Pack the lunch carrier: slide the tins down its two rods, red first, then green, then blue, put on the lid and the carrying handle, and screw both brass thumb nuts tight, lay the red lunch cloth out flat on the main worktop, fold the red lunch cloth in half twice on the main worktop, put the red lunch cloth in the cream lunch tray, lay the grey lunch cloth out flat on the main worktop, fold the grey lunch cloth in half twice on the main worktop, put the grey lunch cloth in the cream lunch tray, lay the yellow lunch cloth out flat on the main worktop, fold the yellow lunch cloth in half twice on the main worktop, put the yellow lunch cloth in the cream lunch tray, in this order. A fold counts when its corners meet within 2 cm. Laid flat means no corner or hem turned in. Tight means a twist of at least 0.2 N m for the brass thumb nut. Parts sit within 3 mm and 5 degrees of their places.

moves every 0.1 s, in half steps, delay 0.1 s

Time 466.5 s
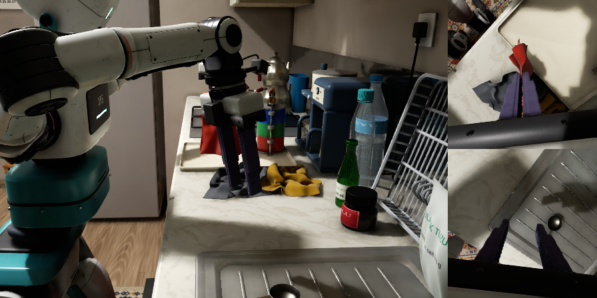C518 R510578420518598501554491417050e445521366 L495577552500600501551500586004e447532603

L486498555502480501500
L487500554500480500500
L487500554500482500500
L489500555502482501500
L490502554502482501500
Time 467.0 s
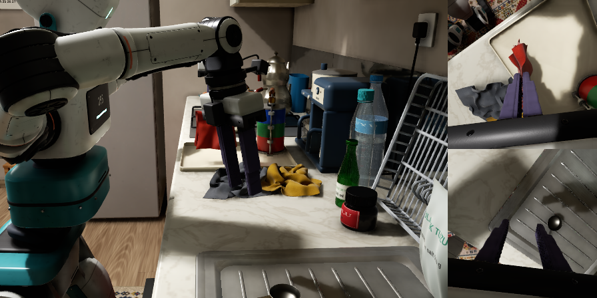C518 R510578420518598501554491417050e445521366 L491577567499600501534500594004e437535610

L490504554500484500500e468506518
L489504555500484500500
L489504555501484498500
L490506554503484500500
L490508554502484501500
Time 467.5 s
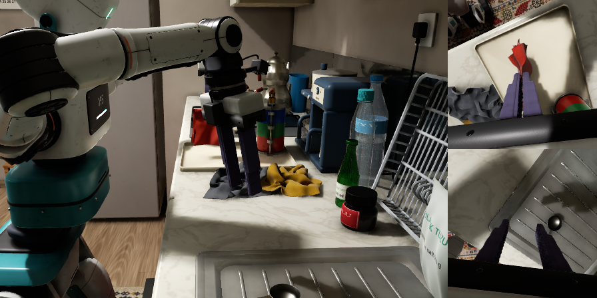C518 R510578420518598501554491417050e445521366 L488578582500600501518499598004e428538615

L490508554500484500500
L490508556500484500500
L491508555500484500500
L491508555503484500500
L491508552503484500500
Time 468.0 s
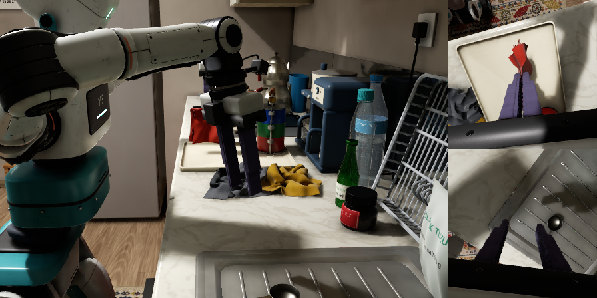C518 R510578420518598501554491417050e445521366 L485580597499600500503500600004e421542619

L493506543500488500500
L496504530500492500500
L499502517
hold
L500500500500498500500
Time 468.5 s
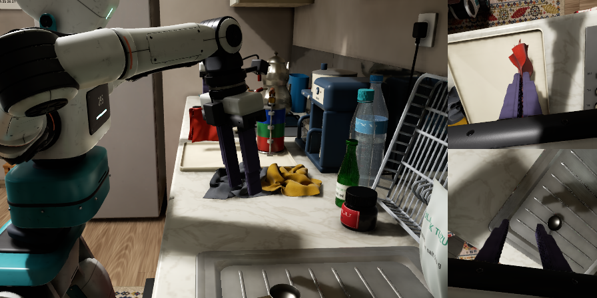C518 R510578420518598501554491417050e445521366 L484581606499600501495499600004e418544620

hold
hold
hold
hold
hold
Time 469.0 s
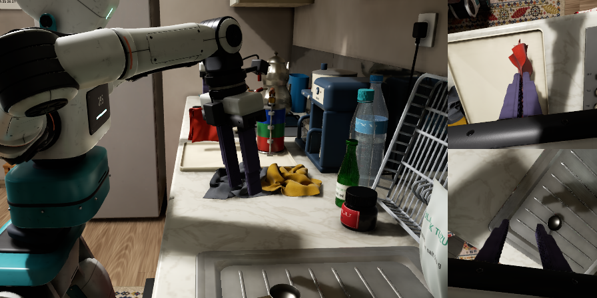C518 R510578420518598501554491417050e445521366 L484581606499600501494499600004e418544620

hold
hold
hold
hold
hold
